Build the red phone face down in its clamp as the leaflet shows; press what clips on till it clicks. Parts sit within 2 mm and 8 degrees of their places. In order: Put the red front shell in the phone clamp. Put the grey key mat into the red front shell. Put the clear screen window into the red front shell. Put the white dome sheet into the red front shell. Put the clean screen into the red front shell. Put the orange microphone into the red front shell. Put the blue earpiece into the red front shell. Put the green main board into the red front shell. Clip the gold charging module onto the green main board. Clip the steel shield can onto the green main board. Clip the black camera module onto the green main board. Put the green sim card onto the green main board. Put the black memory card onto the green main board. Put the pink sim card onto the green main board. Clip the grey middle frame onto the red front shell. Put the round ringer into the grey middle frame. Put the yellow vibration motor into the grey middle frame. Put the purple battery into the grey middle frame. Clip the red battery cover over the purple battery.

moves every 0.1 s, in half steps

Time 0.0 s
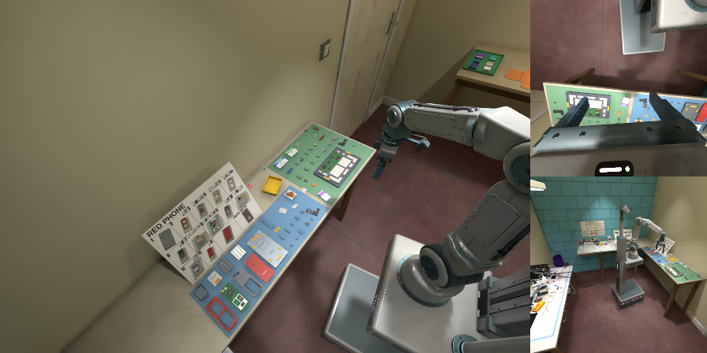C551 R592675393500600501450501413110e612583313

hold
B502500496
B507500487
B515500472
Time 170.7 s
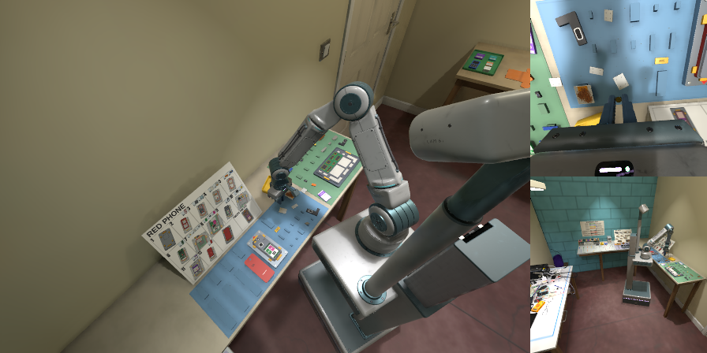C551 R499733396500600500434500424011e556606398

R443500378e433502452
R442500379
R443500380498500499500
R445502384
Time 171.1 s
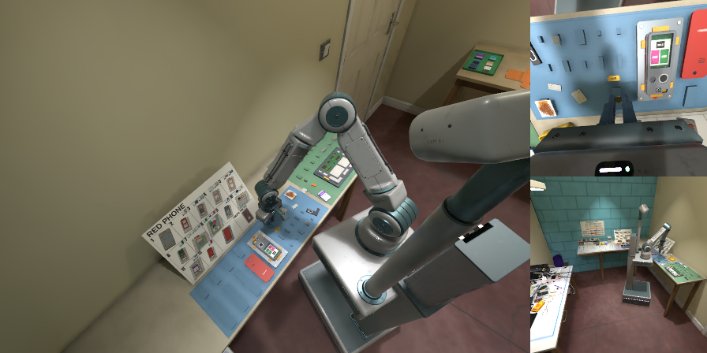C551 R486733367500600500434500425011e542607387

R455510398500500500500
R463518422
R479528453
R491534481e470524498
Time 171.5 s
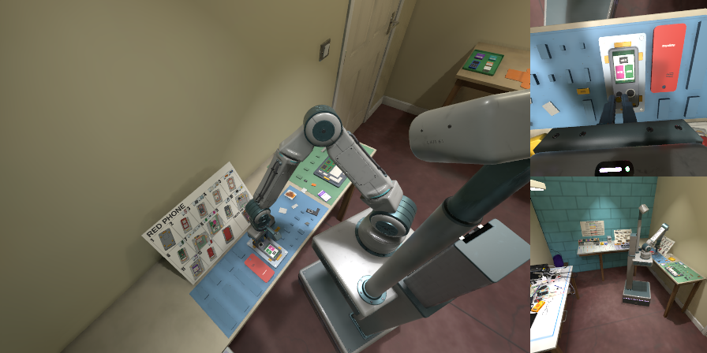C551 R479736354500600500434500424011e531611379

R498524496
hold
hold
R502500501
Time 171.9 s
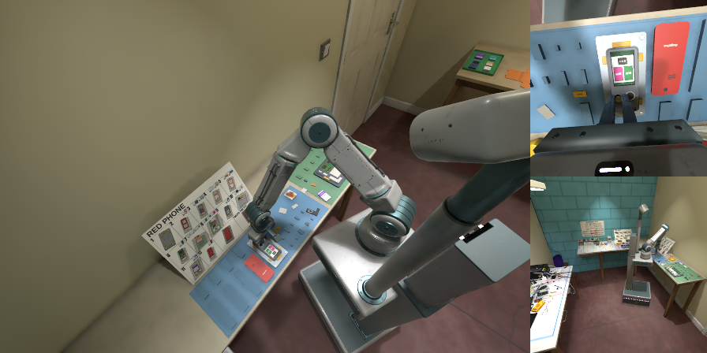C551 R479739353500600500434500425011e528613379

hold
R502506501
R502510501
hold
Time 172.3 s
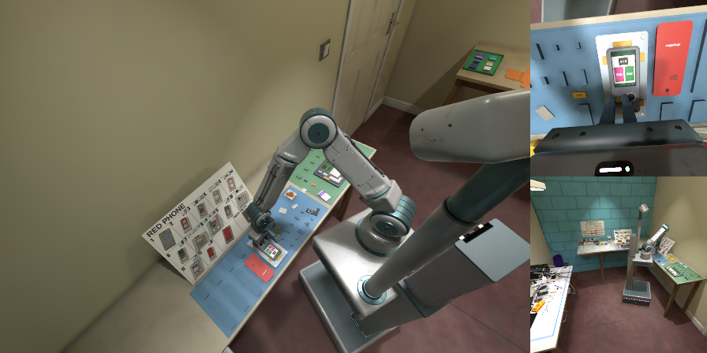C551 R479740353500600500435500424011e528613379

hold
R500500500
hold
R500500500500500500506
hold
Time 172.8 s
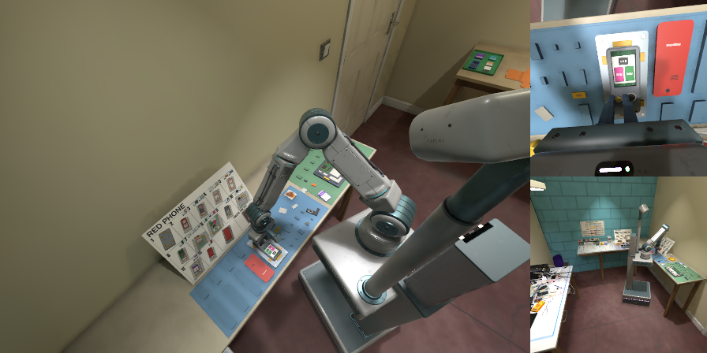C551 R479741353500600500434500424017e528614379

hold
hold
R502484501
R506466505500500500539
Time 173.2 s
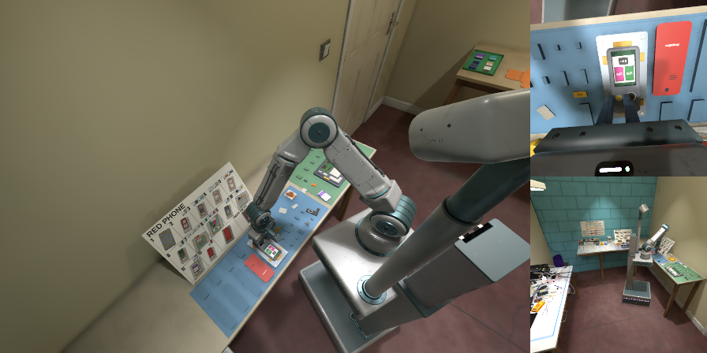C551 R479739353500600500434500425032e528613379

R526458521500502500500
R552464540500504500500
R574478561500506500500
R589492571500506500500
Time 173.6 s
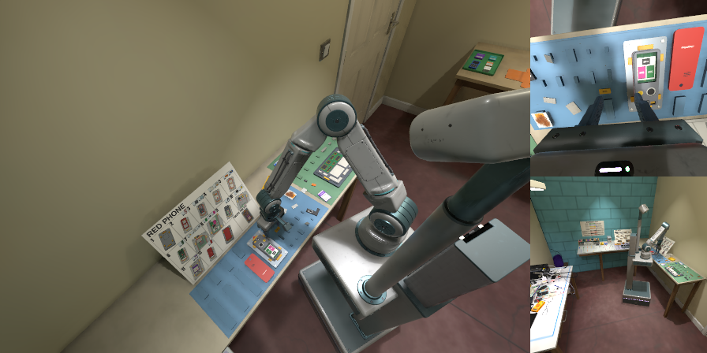C551 R491733363499600500432500427056e540605381

R593500579498506499500e571474529
R591500583498506499500e571478531
R589500586501508498500e571482529
R587500587501508498500e570484523
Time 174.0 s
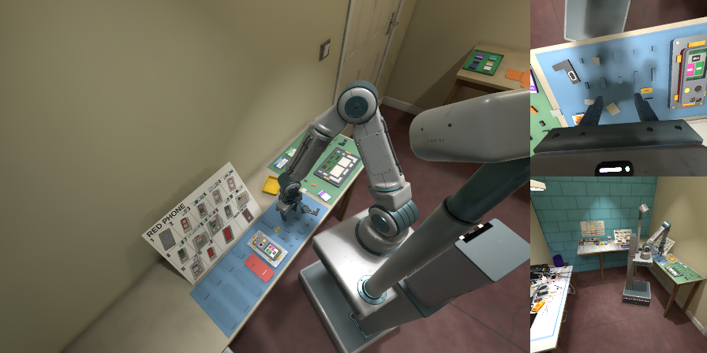C551 R508733378500600500429500429056e554600387

R587500587500506500500e571486521
R589498586500506500500e571488521
R592500581500508500500e572490520
R596500576501508498500e573492515
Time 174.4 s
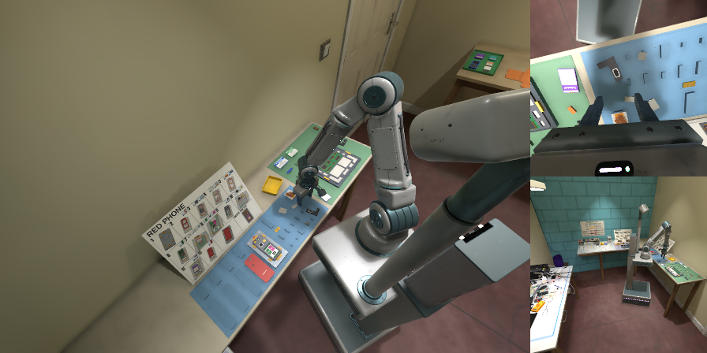C551 R529733398500600500425499434056e570597392

R600500567501506498500
R604500555500506500500
R595506539500506500500
R579512527501506498500
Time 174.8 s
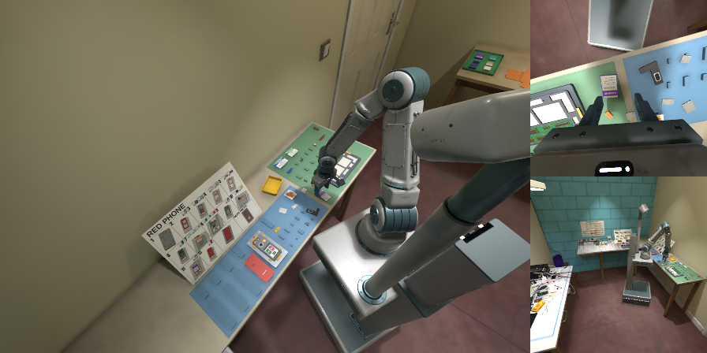C551 R549734408500600500422499437056e584596393

R547524514
R520528507
R506520502500500500500
hold
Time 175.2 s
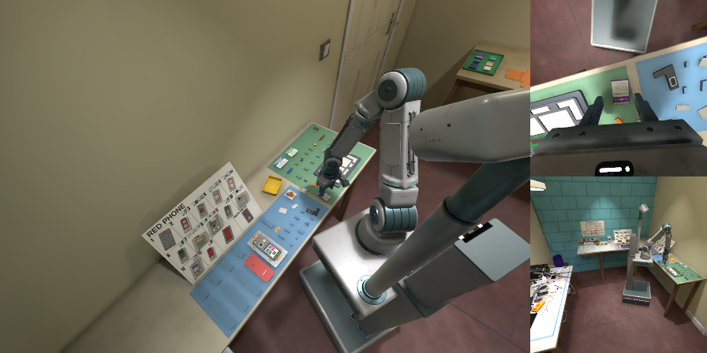C551 R554738410500600500422500438056e584598396

R501500498
hold
R497502500500500500489
R497514500
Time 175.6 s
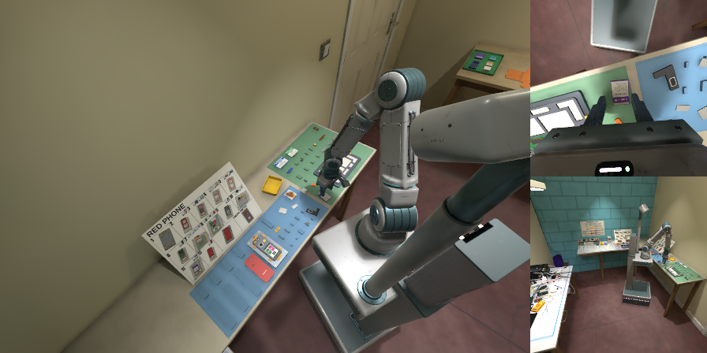C551 R553738409500600500422500438045e584598396

R496526499
R493530500
R496528499
R498524499
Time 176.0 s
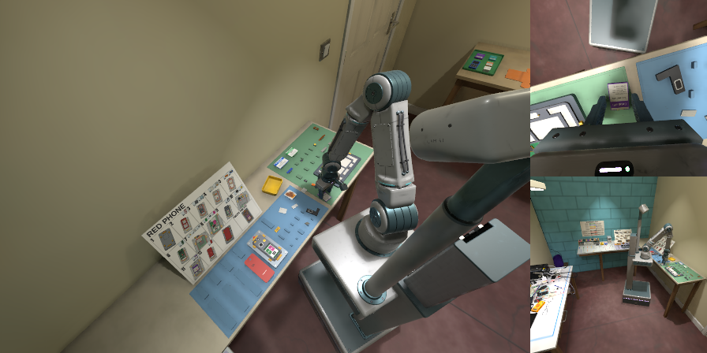C551 R553744409500600500422500438045e577601399

R500520500
R500512500e487508508
hold
hold
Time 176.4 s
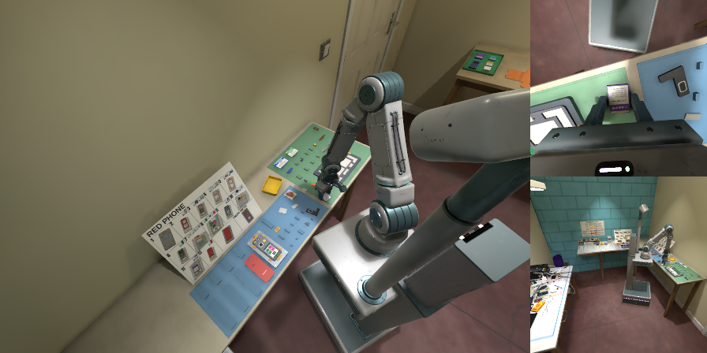C551 R553747409500600500422500438045e574603401

hold
R500500500500500500491
hold
hold
R500500500500500500497
hold
R500500500500500500496
R500500500500500500508
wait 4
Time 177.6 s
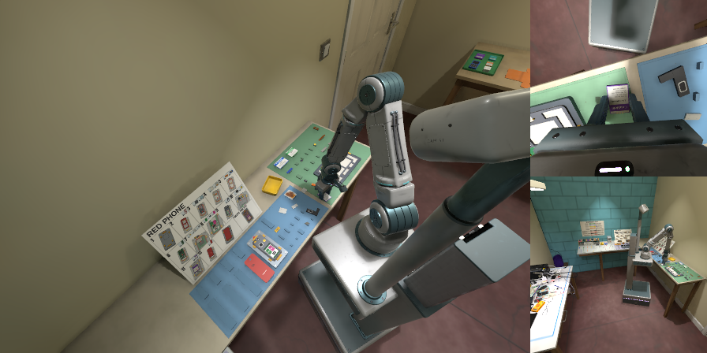C551 R553747409500600500422500438037e574603401

R500480500
R496460499
R479438492500498500500
R454432479
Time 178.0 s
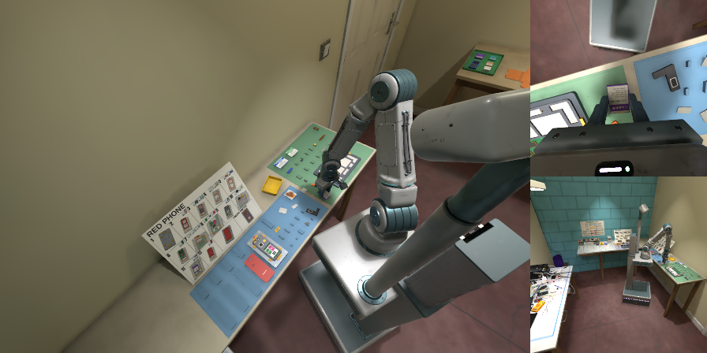C551 R551739409500600500422500437037e581599397

R420450464500496500500
R399480449500494500500
R390498433500492500500
R399500418500492500500e427510489
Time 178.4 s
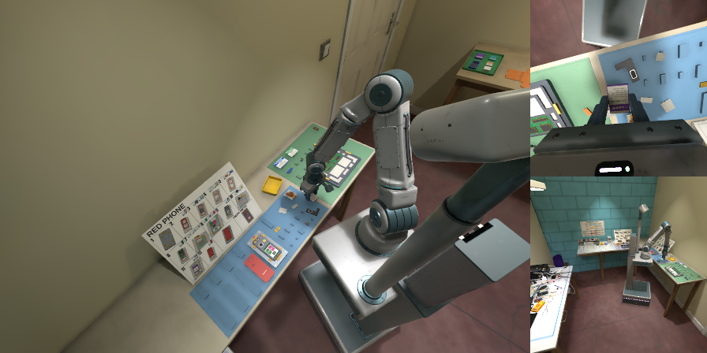C551 R532733399500600500425501434037e572596391

R410498406500492500500e431508480
R419500400499494502500
R421500397499494502500
R423500395499492502500
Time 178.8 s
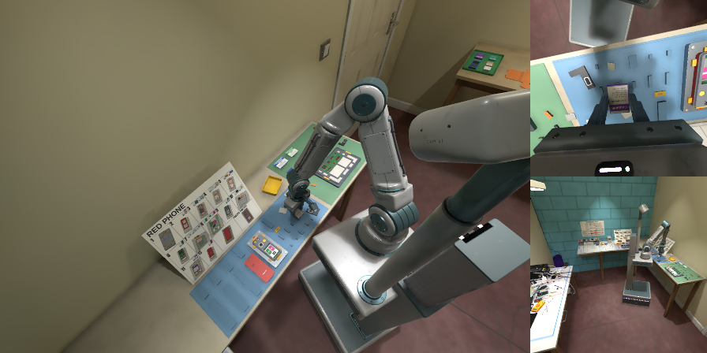C551 R516733381500600501427500431037e557598385

R424500394498492499500
R423500395500492500500
R423500395500492500500e431524470
R425502399499492502500
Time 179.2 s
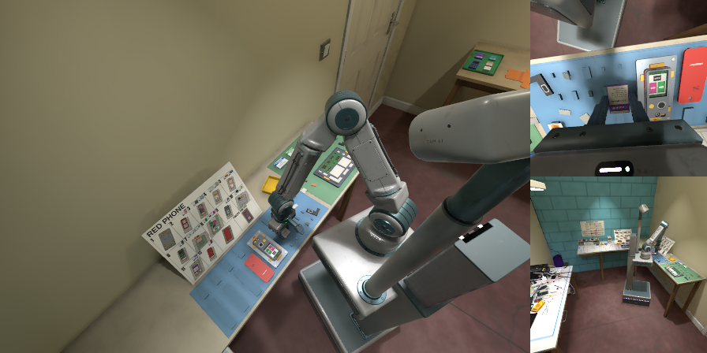C551 R498733356500600501432501427037e542602377

R436510414
R452520433500496500500
R474530461
R491534486
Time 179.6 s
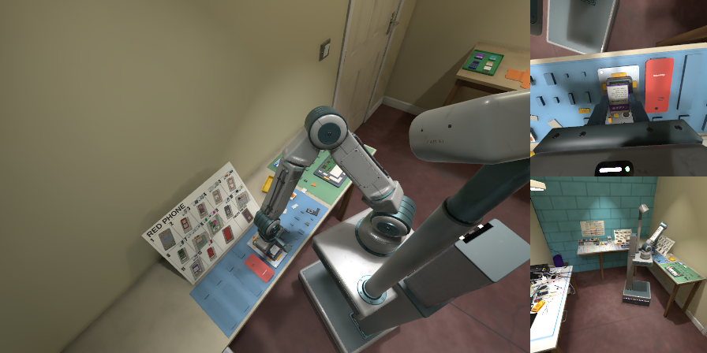C551 R487737342501600501434501425037e530608372

R498524499499500502500
hold
hold
hold
hold
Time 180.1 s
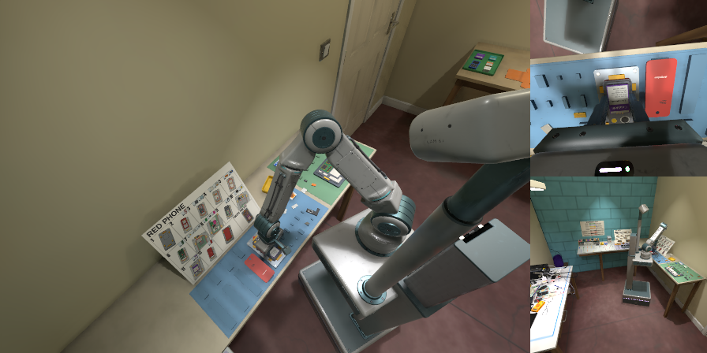C551 R487740342500600500434500425037e528609371

R500504500
R500508500
R500508500
hold
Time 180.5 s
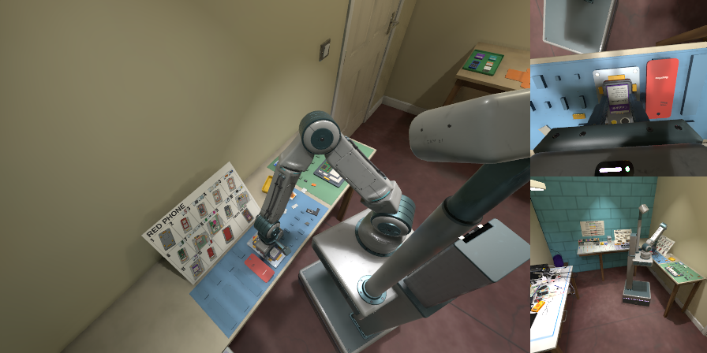C551 R487741342500600500434500425037e528610371

hold
hold
R502500501500500500515
R502500501500500500505
hold
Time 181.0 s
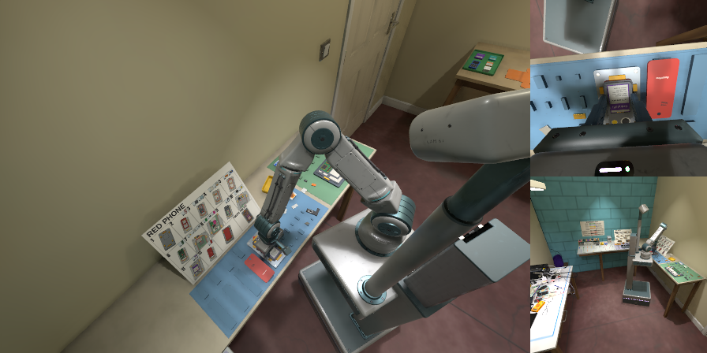C551 R487741342500600500434500425042e528610371

R498500499
hold
hold
hold
R500484500
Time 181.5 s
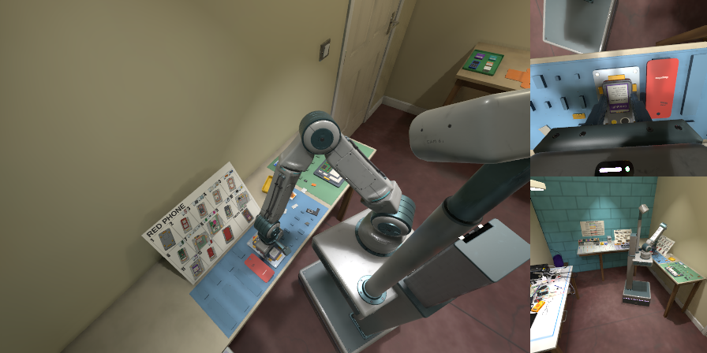C551 R487741342500600500434500425042e528610371

R496470495500500500530
R478466472
R457476450e483510486
R443488435e465522477
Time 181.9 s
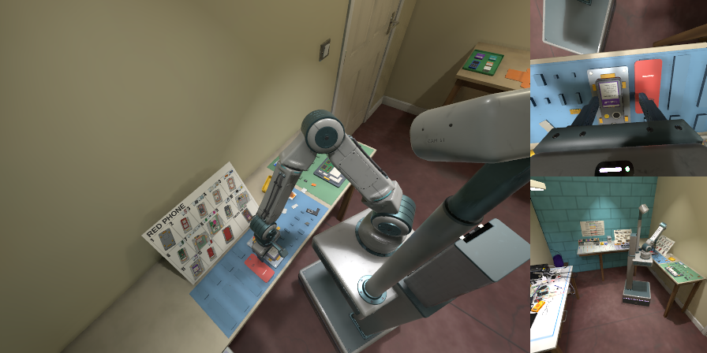C551 R483735337500600500434500425072e528609369

R445498436500502500500e459528471
R462506450e466524475
R478514472
R491512491
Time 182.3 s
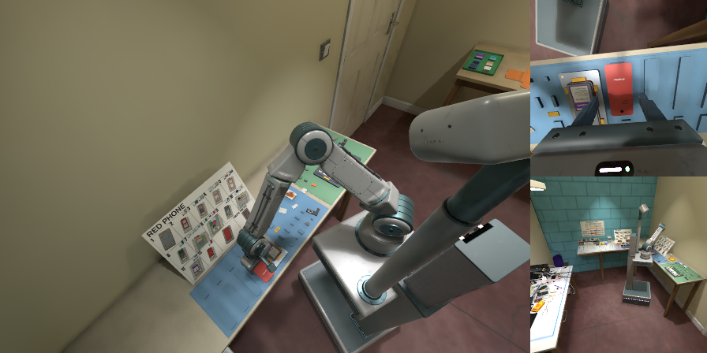C551 R474736327500600500434500425072e521614365

R497504498
hold
hold
R502512501500500500484
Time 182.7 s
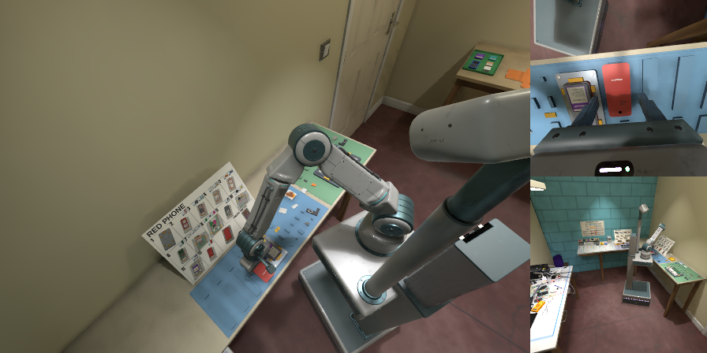C551 R474737326500600500434500425072e520614365

R502526501
R500532500
R500526500
R500522503
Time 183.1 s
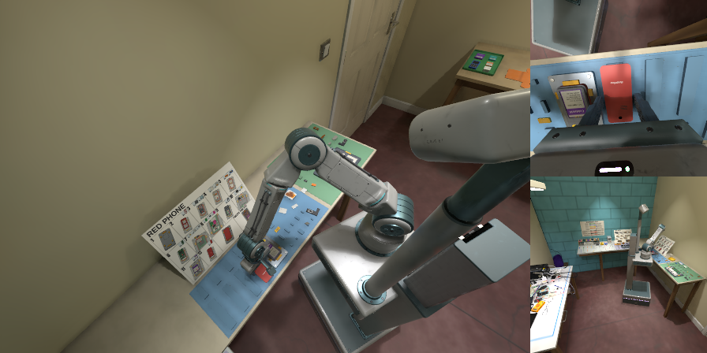C551 R474742326500600500434500425056e518617364

R502520501
R498512499
hold
hold
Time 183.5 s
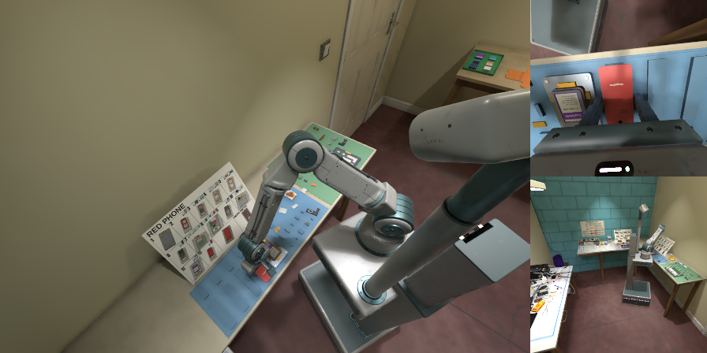C551 R473745326500600500434500425056e516619363

R502500501
R502500501500500500492
hold
hold
hold
R500500500500500500493
R500500500500500500504
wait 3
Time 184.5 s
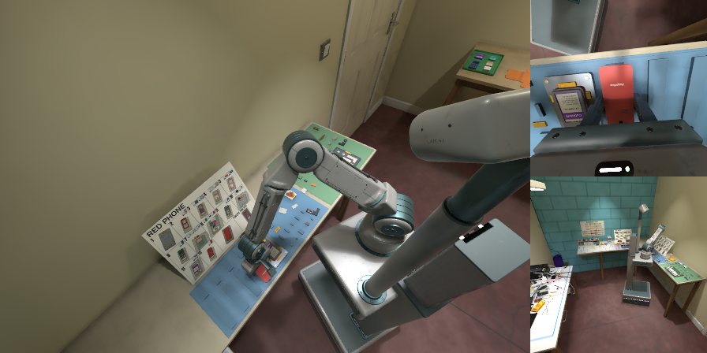C551 R474745326500600500434500425053e516619363

hold
R502482501
R503464507
R514458535
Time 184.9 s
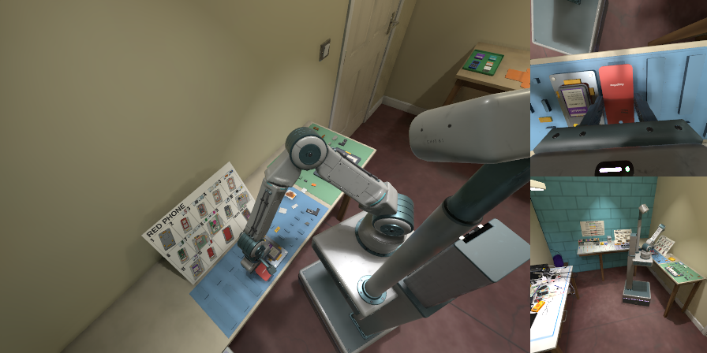C551 R474740327500600500434500425053e518617364

R526466563500498500500
R534478583
R535492585e541482552
R526510563
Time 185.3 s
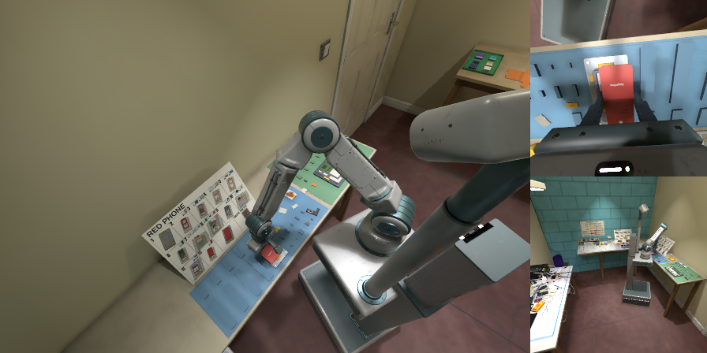C551 R481737344500600500434500425053e527611373

R514520535
R503516512
hold
hold
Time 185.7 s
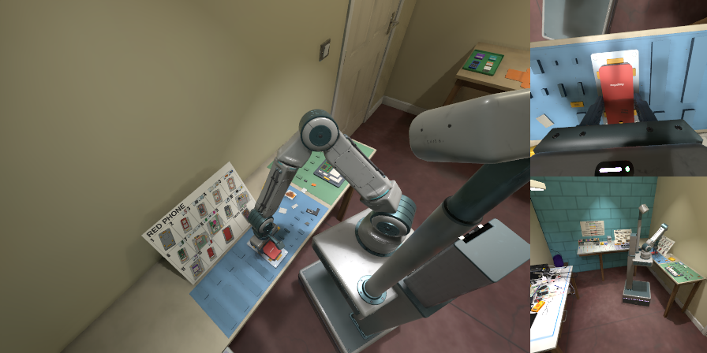C551 R482739346500600500434500425053e528612375

hold
R502506501
R502512501
R502516501
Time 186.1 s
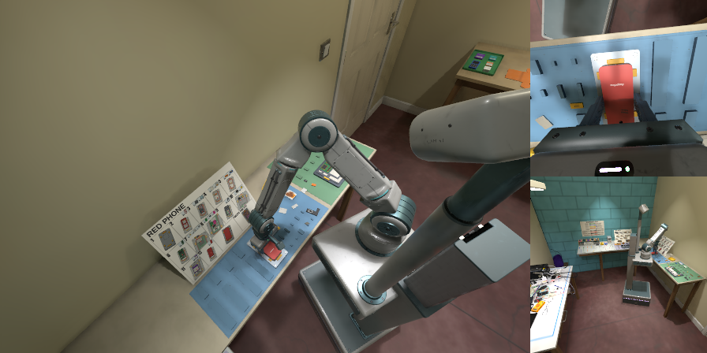C551 R482741347500600500434500425053e527612375

R500514500
R500510500
hold
hold
R500502500
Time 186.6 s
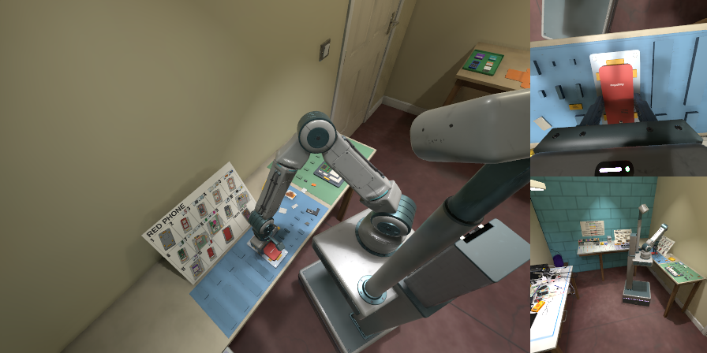C551 R482741346500600501434501425053e526613375

R500498500
R500496500
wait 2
R499498502
R499500502499500502514
R499500502499500502507
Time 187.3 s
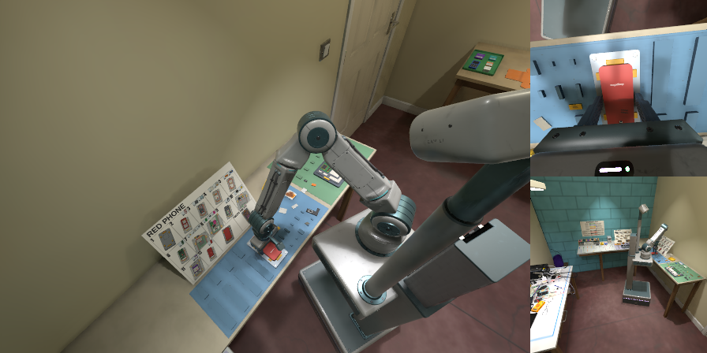C551 R482741346500600500434500425059e526613375

hold
hold
R503500500
hold
hold
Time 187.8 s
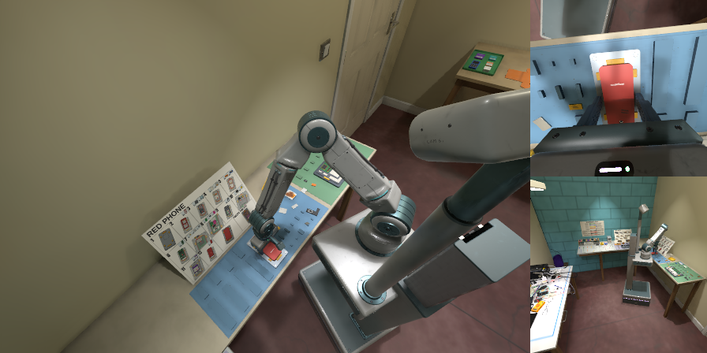C551 R482742347499600500434500425060e526613375

hold
R500486500
R500468500500500500520
R504446498
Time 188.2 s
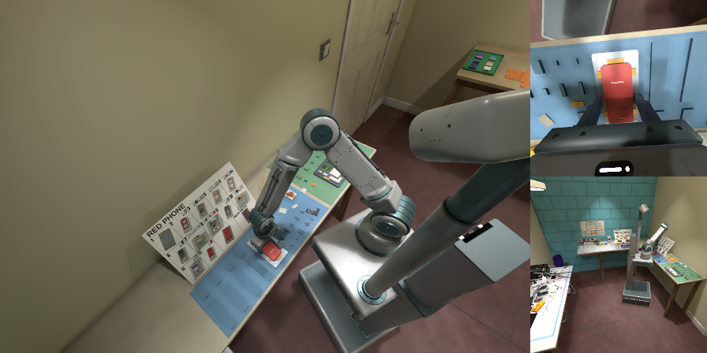C551 R482737347499600500434500425075e528611375

R510430493
R519414484
R525406479
R526412477e565454485
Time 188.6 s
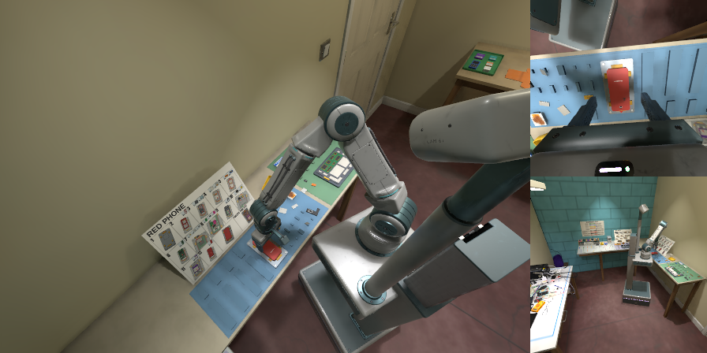C551 R486719343499600500434500425080e540601373

R525426479
R518448486
R511466488
R505482494
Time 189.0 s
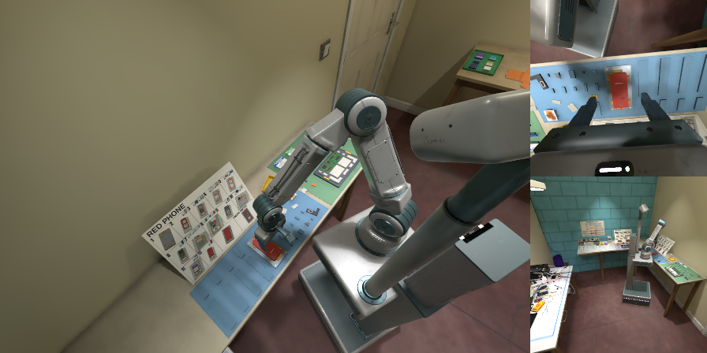C551 R489709340499600500434500425080e550595370

hold
hold
hold
hold
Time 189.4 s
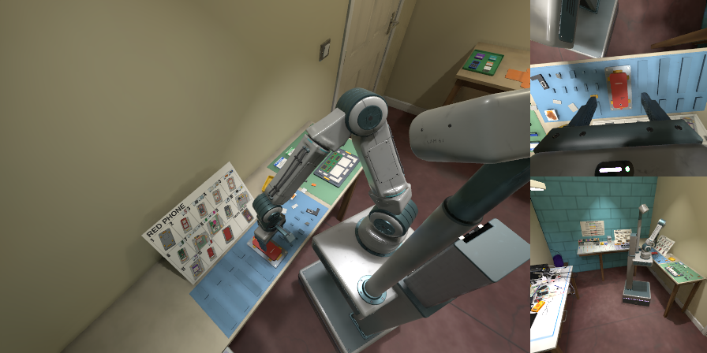C551 R489709340500600500434500425080e551594369

hold
hold
hold
hold
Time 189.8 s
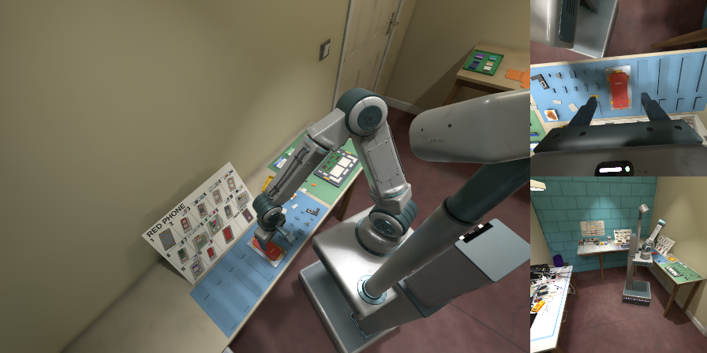C551 R489709340500600500434500425080e550594369

done
